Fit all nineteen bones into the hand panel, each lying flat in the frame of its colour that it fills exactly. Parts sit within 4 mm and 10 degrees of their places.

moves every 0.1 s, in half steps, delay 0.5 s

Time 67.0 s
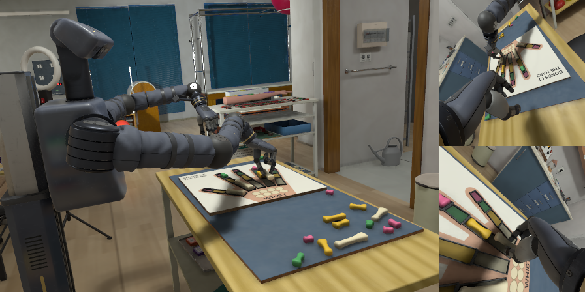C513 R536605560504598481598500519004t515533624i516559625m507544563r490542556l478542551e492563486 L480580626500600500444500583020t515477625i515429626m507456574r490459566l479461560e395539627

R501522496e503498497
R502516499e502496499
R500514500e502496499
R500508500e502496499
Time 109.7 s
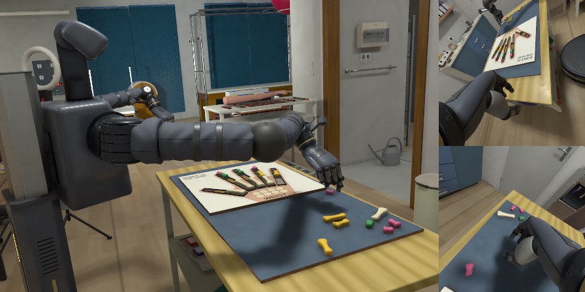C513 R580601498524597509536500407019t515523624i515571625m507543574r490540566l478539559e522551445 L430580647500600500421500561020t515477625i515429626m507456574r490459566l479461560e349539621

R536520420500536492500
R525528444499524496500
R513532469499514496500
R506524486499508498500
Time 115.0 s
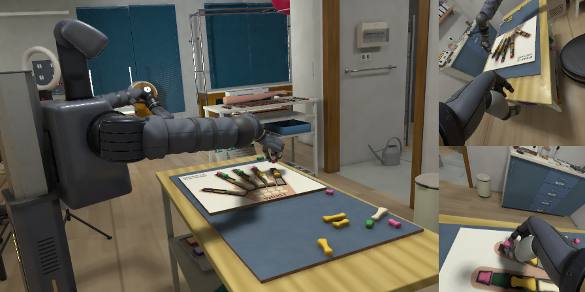C513 R547604596500593537600500501003t516533624i516558626m507544563r490542556l478542551e509553498 L430580647500600500421500561020t515477625i515429626m507456574r490459566l479461560e349539621

hold
hold
R501512496500502500500
R502522493499504498500
R501522496
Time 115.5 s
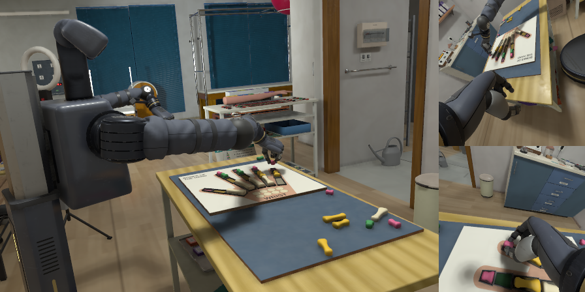C513 R547605597499593538600500502003t516533624i516558626m507544563r490542556l478542551e509554498 L430580647500600500421500561020t515477625i515429626m507456574r490459566l479461560e349539621

R499518498500502500500
R500514500
R500508500
R500504500
hold
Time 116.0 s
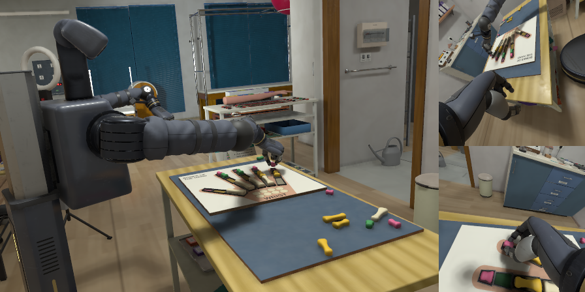C513 R547608596501593537600499500003t516533624i516558626m507544563r490542556l478542551e508556498 L430580647500600500421500561020t515477625i515429626m507456574r490459566l479461560e349539621

hold
hold
hold
Rt501505499i500495498
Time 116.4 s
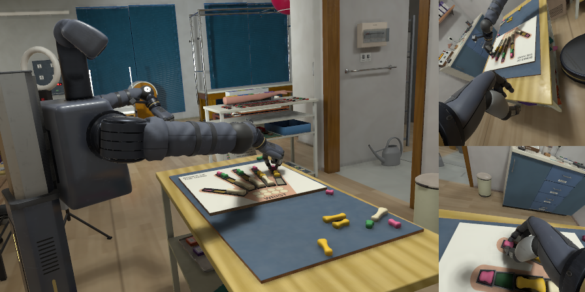C513 R547611596501593537600499499003t516533624i516558626m507544563r490542556l478542551e508557498 L430580647500600500421500561020t515477625i515429626m507456574r490459566l479461560e349539621

R500498500t499500500i500499500
Rt500499500i500502500
R500496500t500498500i500503500
R500490500t501496500i500504500
R499486498t500492500i499509500m500500502r500499502l500499501
R501478498t500492500i500509500m500499505r500499506l500499503
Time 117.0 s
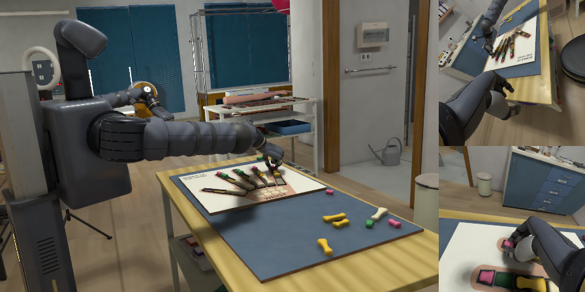C513 R547611596501593537600499499004t516533624i516559626m507544563r490542556l478542551e508557498 L430580647500600500421500561020t515477625i515429626m507456574r490459566l479461560e349539621

R501470498i499507500m500499504r500499505l500499503
R505470490498494501500m500499507l501498506
R513476475496488499500m499500506r500500502e522480470
R530480453492480500500r500500502l500500503e533480450
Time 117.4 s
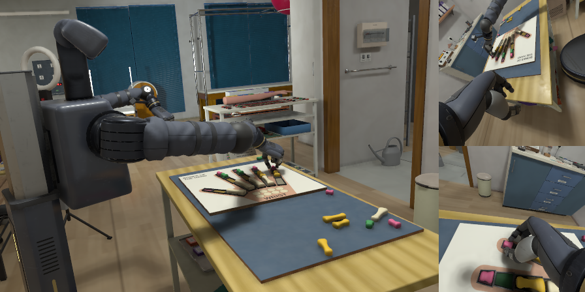C513 R547609596501593537600499499011t516528624i516564626m507544564r490542556l478542551e508557498 L430580647500600500421500561020t515477625i515429626m507456574r490459566l479461560e349539621

R542486433487472500500r500500502l500500502e538484428
R549490416487464498500m500500501r500500502e541488410
R554494404484458496500m500500501r500500502e538490405
R557498399484456496500r500500502l501500501e530494407
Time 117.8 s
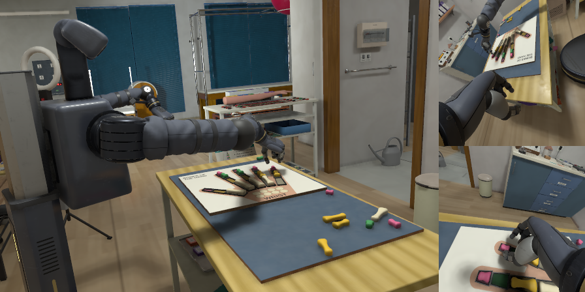C513 R548603593500593536600499504019t515523624i515571626m507543571r490541562l479539557e511553495 L430580647500600500421500561020t515477625i515429626m507456574r490459566l479461560e349539621

R557498401486456494500e522494409
R556500401485458492500r500500501e515496418
R556500401485458492500e508498424
R555502399486456490500e506498431
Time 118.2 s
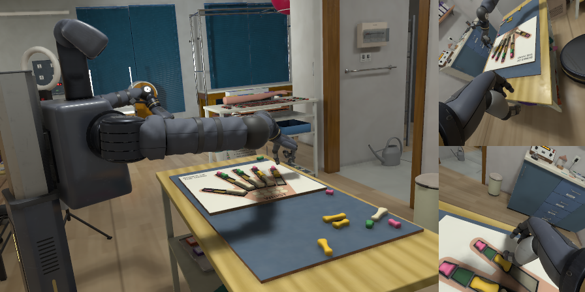C513 R558601575493597525596499529020t515523624i515571626m506543573r490541564l478539559e519550476 L430580647500600500421500561020t515477625i515429626m507456574r490459566l479461560e349539621

R553508400486456490500e502504437
R548512412488460489500e499506450
R542520424491466490500
R529528445494476494500
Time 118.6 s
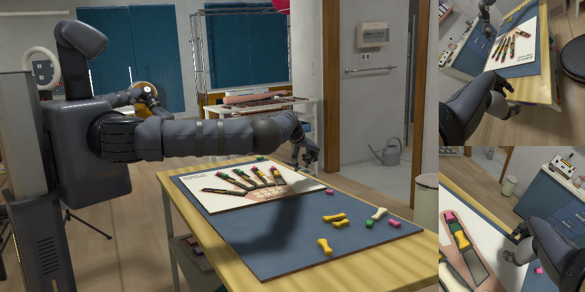C513 R570601552492599511581500558020t515522624i515571626m506543574r490541566l479539560e523549458 L430579647500600500421500561020t515477625i515429626m507456574r490459566l479461560e349539621

R517532468496486495500
R508524485
R501512498500498500500
R500506500
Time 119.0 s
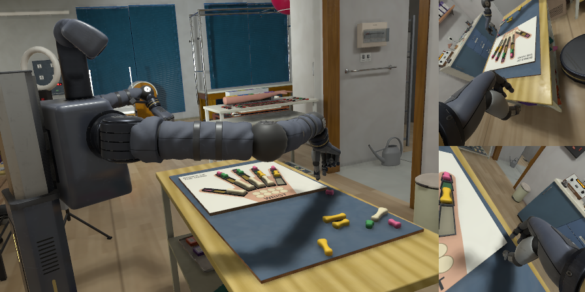C513 R581604532498600501560500580020t515522624i515571626m506543574r490541566l479539560e522551446 L430580647500600500421500561020t515477625i515429626m507456574r490459566l479461560e349539621

hold
R500500500
hold
hold
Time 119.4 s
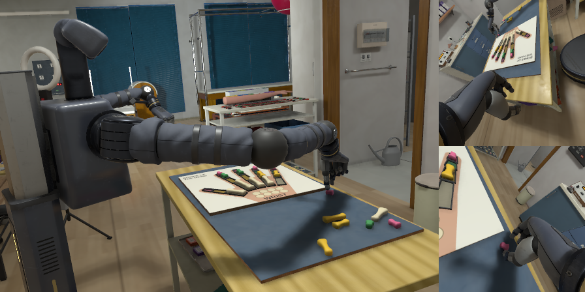C513 R583609527500600500555500583020t515522624i515571626m506543574r490541566l479539560e522553445 L430580647500600500421500561020t515477625i515429626m507456574r490459566l479461560e349539621

R500512500499496498500t500505500i500493500
R500526500499494498500
R500526500500496500500i500493499
R500516500t500504500i501492499
Rt500504500
hold
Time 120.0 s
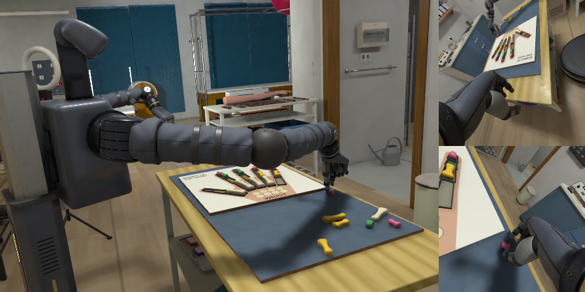C513 R583609527500600500555500584020t515523624i515571626m506543574r490541566l479539560e522554445 L430580647500600500421500561020t515477625i515429626m507456574r490459566l479461560e349539621

Rt499504500i500496500
Rt499504500
Rt499500500i500499500
Rt501504499i501497499l500500499
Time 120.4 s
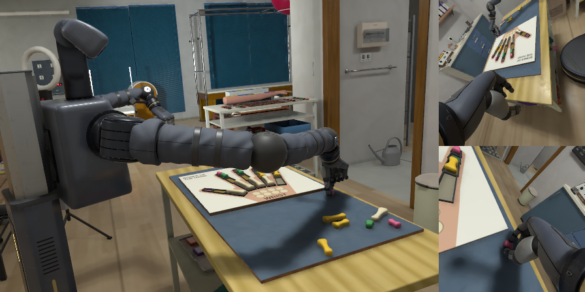C513 R583614527500600500552500585009t516528624i516562625m506543574r490541566l479539560e522556446 L430580647500600500421500561020t515477625i515429626m507456574r490459566l479461560e349539621

R500488500t501508497i501492497m500500497r500500497l500500498
R498472501t502512496i502490496l501500497
R490458507500502500500m500500497r500500497
R479452519500504500500t501511497i501490497m500500497r500500497l501501497
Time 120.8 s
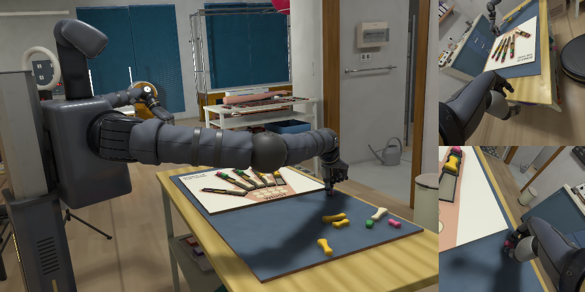C513 R583614527500600500552500585005t515531625i516559626m506543574r490541566l479539560e522556446 L430580647500600500421500561020t515477625i515429626m507456574r490459566l479461560e349539621

R460456540500510500500m500500497e504472505
R442468557500514500500m500500497r500500497l500500498e505470517
R426480573500518500500i502489496m500500497r500501497l500500498e502484527
R418490582500522500500e501492544
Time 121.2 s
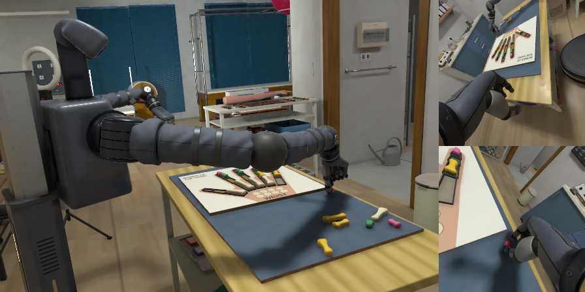C513 R583610528500600500553500585003t515532624i516557625m506543571r490540563l479539557e522554445 L430580647500600500421500561020t515477625i515429626m507456574r490459566l479461560e349539621

R415496585500522500500m500500497r500501497l500501498e501492556 Le500500500
R413500583500522500500e498496570
R413500583501522502500m500500497r500501498l500501498e494500575
R415498585501522502500e488498583
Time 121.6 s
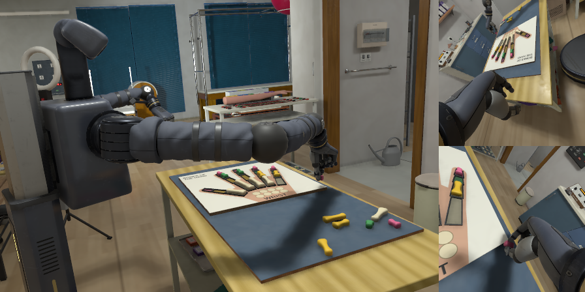C513 R573601538501600500560500580003t515533624i516558625m506544568r490540560l479540555e523549448 L430580647500600500421500561020t515477625i515429626m507456574r490459566l479461560e349539621

R414500583500522500500e482496591
R415500585500522500500t502511497m500501499r499501499l500501499e474498598
R415500585500522500500e465500603
R413500583500522500500e456500601
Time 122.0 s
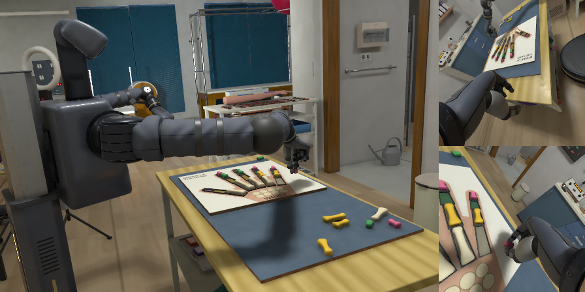C513 R554601557501600500572500569003t515532624i516557625m506544565r490541557l479541552e522548462 L430580647500600500421500561020t515477625i515429626m507456574r490459566l479461560e349538621

R414500583500522500500e446500602
R416502582500522500500e435502602
R422506574500520500500e431504590
R433510562500516500500e432506579
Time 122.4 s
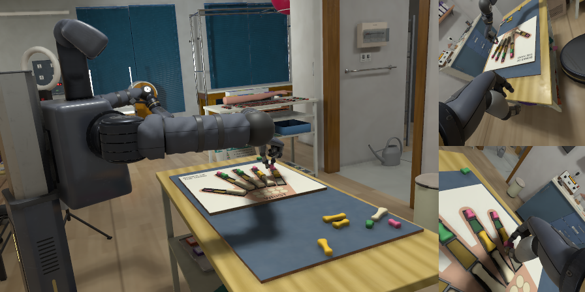C513 R536601576500600500583500556004t515532624i516557625m506544563r490542556l478542551e517547484 L430580647500600500421500561020t515477625i515429626m507456574r490459566l479461560e349539621

R455512543500512500500
R474514525502508499500
R489514512
R497510503
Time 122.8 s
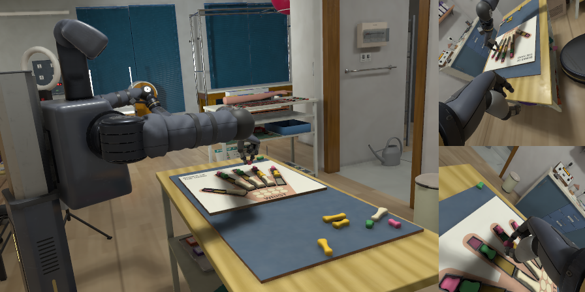C513 R517601594500600499591500541004t516532624i516557625m506545563r489543556l478542551e504548506 L430580647500600500421500561020t515477625i515429626m507456574r490459566l479461560e349539621

hold
hold
hold
hold
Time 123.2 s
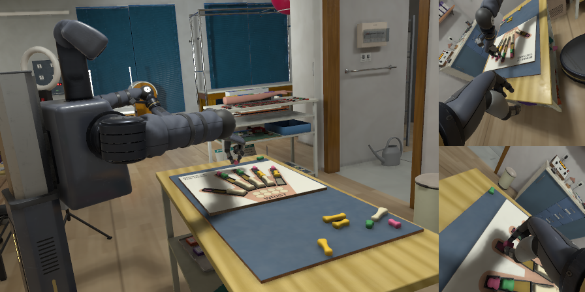C513 R509604603500600500594500534004t516532624i516557625m506545563r489543556l478542551e495550514 L430580647500600500421500561020t515477625i515429626m507456574r490459566l479461560e349539621

hold
R504510499
R505522496
R505524496
R502520499
R500514500
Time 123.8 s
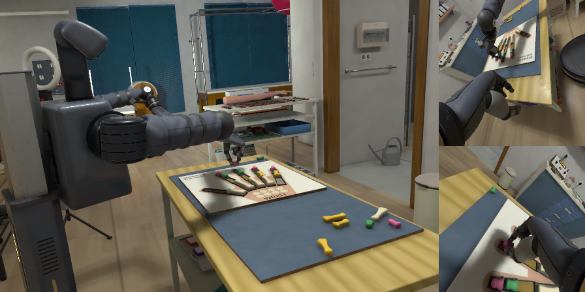C513 R508605603500600500594500534004t516532624i516557625m506545563r489543556l478542551e495550514 L430580647500600500421500561020t515477625i515429626m507456574r490459566l479461560e349539621

R498508501
hold
hold
R499500498500502500500
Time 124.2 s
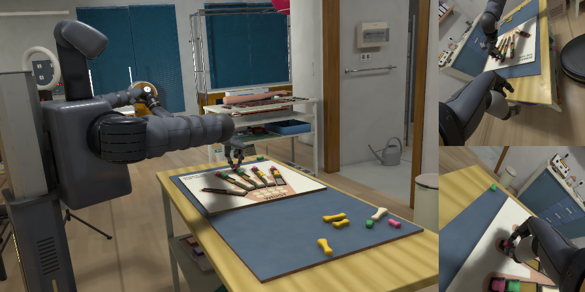C513 R509609603500600500594500534004t516532624i516557625m506545563r489543556l478542551e495553514 L430580647500600500421500561020t515477625i515429626m507456574r490459566l479461560e349539621

hold
R500500500
hold
hold
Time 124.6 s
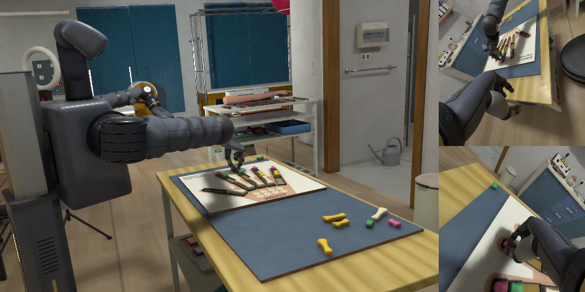C513 R509611603500600500594500534004t516532624i516557625m506545563r489543556l478542551e495553514 L430580647500600500421500561020t515477625i515429626m507456574r490459566l479461560e349539621

Rt501506499i501495499
R500498500t500499500i500499500
Rt500499500i500501500
R500496500t500497500i500502500
R499492498t500497500i499504500
R499486498t500492500i499510500m500500502r500499502l500499501
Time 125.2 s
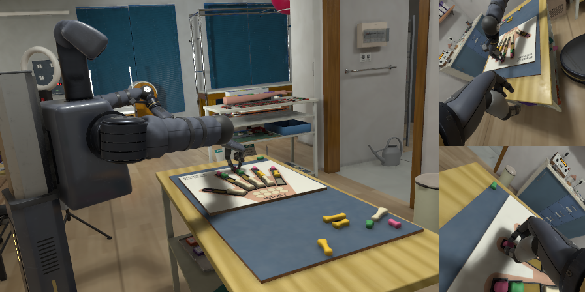C513 R509611603500600500594500533004t516532624i516557625m506545563r489543556l478542551e495553514 L430580647500600500421500561020t515477625i515429626m507456574r490459566l479461560e349539621

R502476499i499510500m500497504r500498506l501497503
R502470499t500496500m500500505r500499504l500498504
R509470489i500504500m500500504r501498504l501499506
R517476474m500500503r500499505l501499505
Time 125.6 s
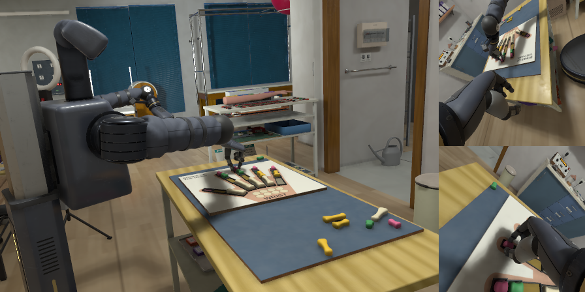C513 R509610603500600500594500533008t515530624i516559626m506545563r489543556l478542551e495553514 L430580647500600500421500561020t515477625i515429626m507456574r490459566l479461560e349539621

R535482452m500500502e547484454
R552488430m500500502r500501503l500500502e562484431
R565492411m500500502r500500502e569490412
R570496401m500500502l500500501e566498402
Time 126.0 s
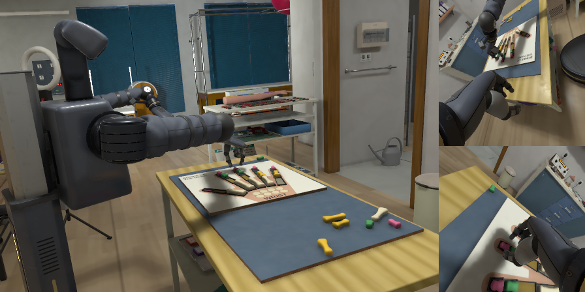C513 R509605602500600500594500533019t515523624i515570626m506543567r490541560l478540554e497550513 L430580647500600500421500561020t515477625i515429626m507456574r490459566l479461560e349539621

R573498398m500500502r500500501e558498396
R575500397m500500502e548498397
R575500397m500500502e539492396
R573500398m500500502
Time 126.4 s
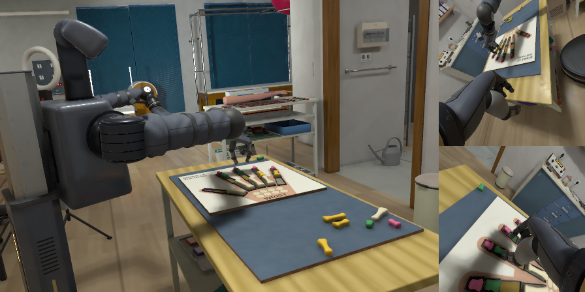C513 R518601590501600500594499533019t515523624i515571626m506544570r490540565l478539559e509547498 L430580647500600500421500561020t515477625i515429626m507456574r490459566l479461560e349539621

R573498398
R575500397
R575500397e507494400
R573500398e500490406
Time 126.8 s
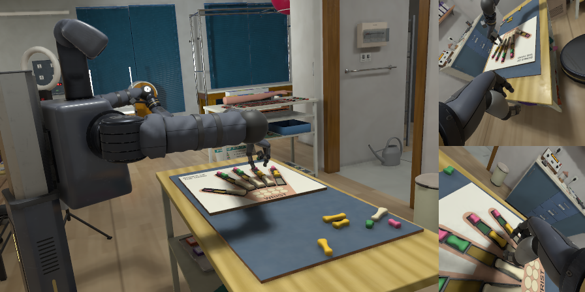C513 R534601567500600500594499533019t515523624i515571626m506543572r490540566l478539559e520547475 L430580647500600500421500561020t515477625i515429626m507456574r490459566l479461560e349539621

R573500398
R573500398
R575500397500502500500
R575500396
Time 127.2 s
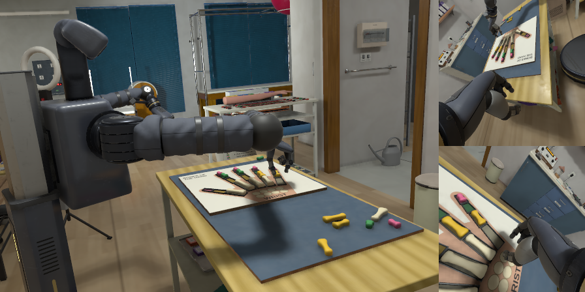C513 R550601544500600500594500533019t515523624i515571626m506543574r490540566l478539559e523546452 L430580647500600500421500561020t515477625i515429626m507456574r490459566l479461560e349539621

R575500396e483496438
R573500398e481494443
R573498398e483492453
R573500398
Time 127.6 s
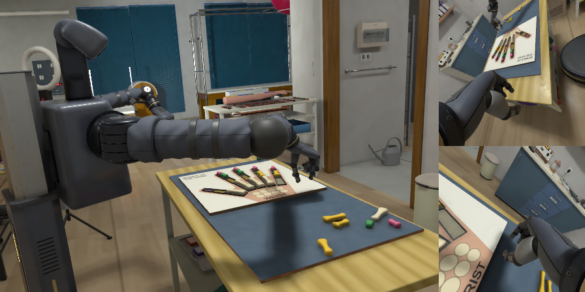C513 R566601521500600500594500533019t515523624i515571626m506543574r490540566l478539559e521546433 L430580647500600500421500561020t515477625i515429626m507456574r490459566l479461560e349539621

R575502397
R574506400
R566514409
R556520422
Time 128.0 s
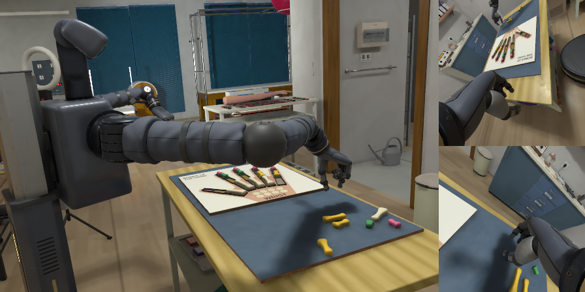C513 R583601498500600500595500532019t515523624i515571626m506543574r490540566l478539559e516545420 L430580647500600500421500561020t515477625i515429626m507456574r490459566l479461560e349539621

R540528446
R524530470
R510524486
R503514495
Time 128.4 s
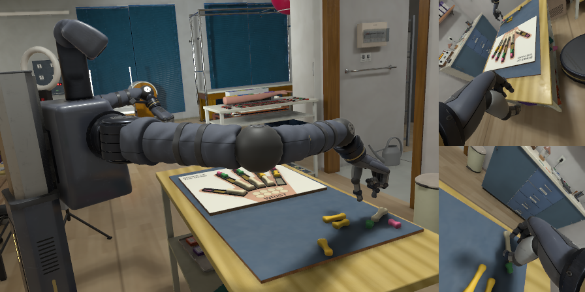C513 R599602475500600500595500532019t515523624i515571626m506543574r490540566l478539559e514546416 L430580647500600500421500561020t515477625i515429626m507456574r490459566l479461560e349539621

hold
hold
hold
hold
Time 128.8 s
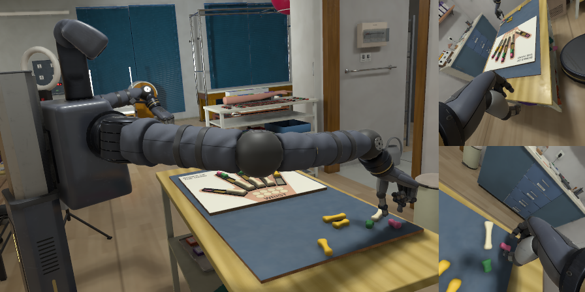C513 R606608465500600500595500532019t515523624i515571626m506543574r490540566l478539559e515549417 L430580647500600500421500561020t515477625i515429626m507456574r490459566l479461560e349539621

hold
R500514500500502500500t500505500i500495500
R499526498
R500524500498502501500t500505500i500495500
R500516500t500504500i500494500
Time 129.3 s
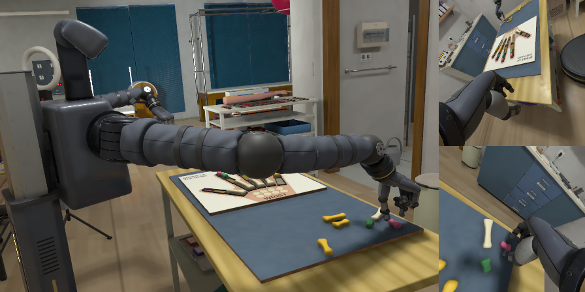C513 R606609464500600500595500532019t515523624i515571626m506543574r490540566l478539559e515549417 L430580647500600500421500561020t515477625i515429626m507456574r490459566l479461560e349539621

R500508500500500500500t500504500i500494500
Rt499504500i500494500
Rt499504500i500494500
Rt500504500i501494500
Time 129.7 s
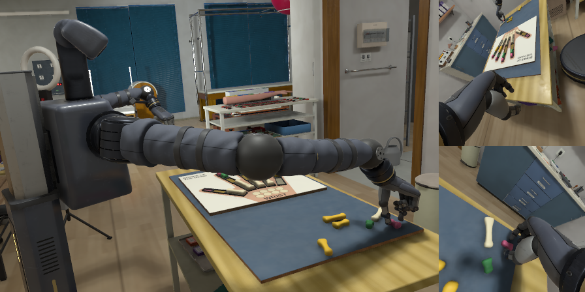C513 R606613464500600500595500531012t515528624i516567626m506543574r490540566l478539559e515550417 L430580647500600500421500561020t515477625i515429626m507456574r490459566l479461560e349539621

Rt500501499i500497499
R498496501t501505498i501494497m500500499r500500499l501500499
R498486501t501510497i501490496m500500497r500500497l501500497
R498472501t502513496i502489496e498484494
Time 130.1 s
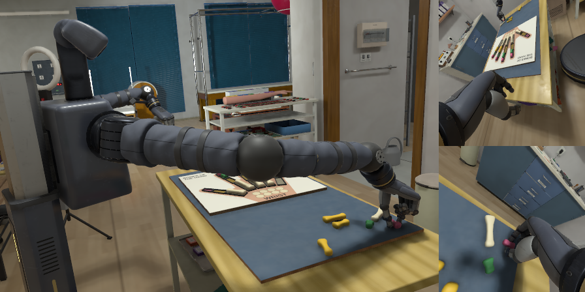C513 R606614464500600500595500531005t515532625i516560626m506543574r490540566l478539559e515551418 L430580647500600500421500561020t515477625i515429626m507456574r490459566l479461560e349539621

R490460507500498500500t501512497m500500497r500500497
R476452516500496500500m500500497r500500497l501501497
R451456532500492500500m500500497
R429468547500488500500m500500497r500500497
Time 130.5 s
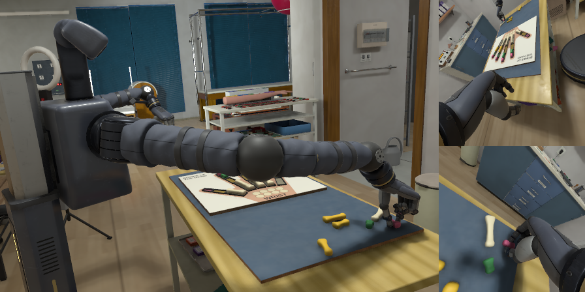C513 R606613464500600500595500531004t515532624i516558625m506543573r490540565l479539558e515550417 L430580647500600500421500561020t515477625i515429626m507456574r490459566l479461560e349539621

R411480559500484500500m500500497r500500497l500500498
R401490566501482502500
R396498570501482502500m500500497r500501498l500500498
R396500570501482502500e495494491
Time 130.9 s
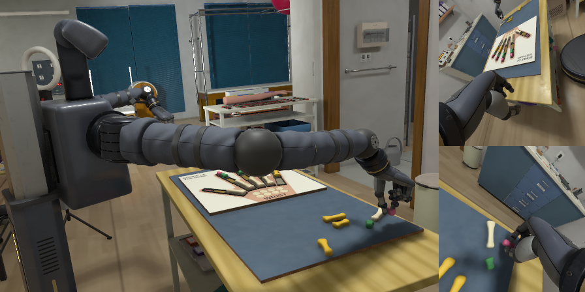C513 R600604468500600500594500534003t515533624i516558625m506544569r490540561l479540555e513546413 L430580647500600500421500561020t515477625i515429626m507456574r490459566l479461560e349539621

R396500570501482502500e499492498
R396500572500482500500m500501498r499501499l500501499
R394500570500482500500
R396500570501482502500
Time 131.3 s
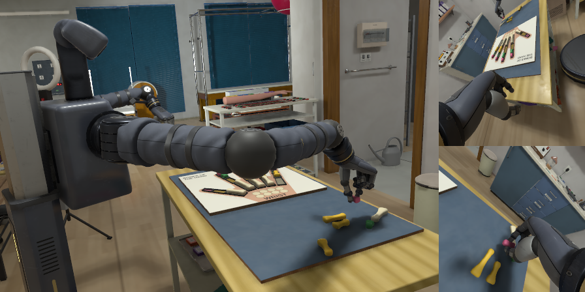C513 R579601483501600500589500546003t515533624i516558625m507544566r490540558l479540553e509546407 L430580647500600500421500561020t515477625i515429626m507456574r490459566l479461560e349539621

R398500569501482502500t502511497r500501499l500501499
R396502570499482502500
R396500570500482500500e525498549
R396500570500482500500
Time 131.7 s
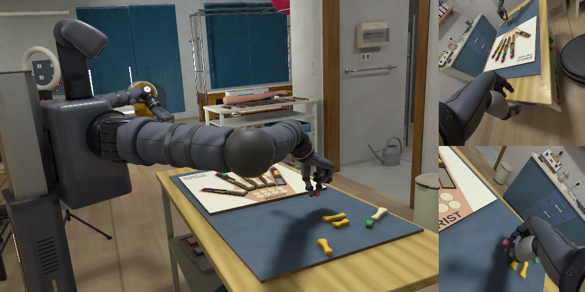C513 R556601499501600500582499558003t515533624i516558625m507545563r490541557l479541551e510545408 L430580647500600500421500561020t515477625i515429626m507456574r490459566l479461560e349539621

R396498570501482502500
R396500570501482502500
R396500570500482500500
R396500570500482500500e519504603
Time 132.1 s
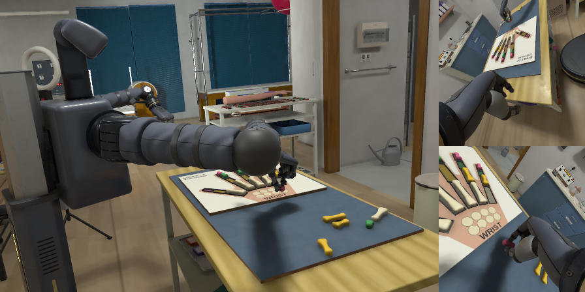C513 R534601514501600500573500568004t515533624i516558625m507545563r490542556l478542551e515546417 L430580647500600500421500561020t515477625i515429626m507456574r490459566l479461560e349539621

R396502570501482502500e513504605
R398502569501482502500e506506609
R408506562500484500500
R422510551500486500500
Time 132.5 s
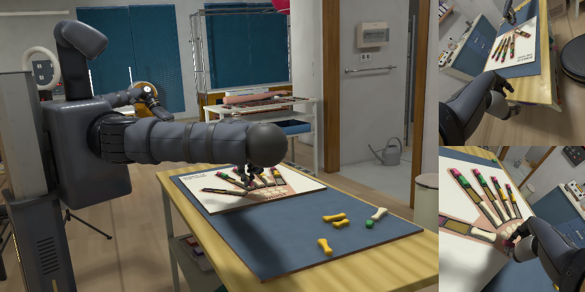C513 R511601530501600500563500578004t515533624i516558625m507545563r490542556l478542551e521548434 L430580647500600500421500561020t515477625i515429626m507456574r490459566l479461560e349539621

R444512536501490502500
R467514521501494502500
R486512509
R497510503
